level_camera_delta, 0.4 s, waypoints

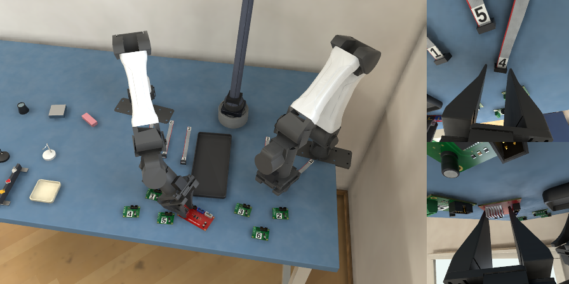R -74 1012 584, 62 70 -35, 50 -1 87, 30. L 202 1007 665, -10 98 -16, 72 -4 -69, 31. Camera 1028, 0 77 63, 100 0 0

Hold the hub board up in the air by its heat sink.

R500500499501502500500 L502500500501500500500
